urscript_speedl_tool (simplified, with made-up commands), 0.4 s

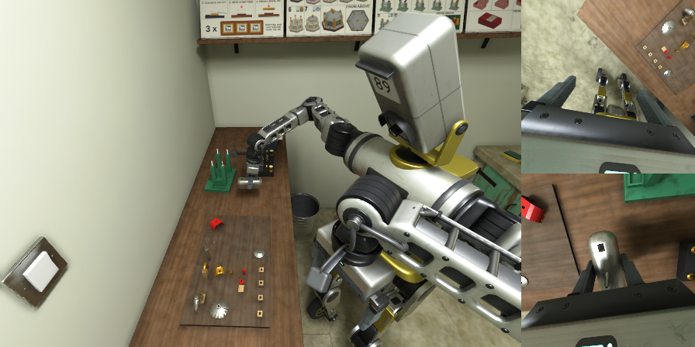R -67 697 849, -18 98 -1, -3 1 100, 44. L 129 430 221, 0 100 0, -47 0 88, 110. Base. Camera 809, -2 61 80, 100 3 0

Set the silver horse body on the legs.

right: speedl(in_tool([-0.037, 0.131, -0.026, 0.11, -0.01, -0.71]), a=5)
right: rq_move(167)
left: speedl(in_tool([0.000, 0.000, 0.000, 0.00, 0.00, 0.00]), a=5)
left: rq_move(0)
set_base([0.000, 0.000, 0.000])
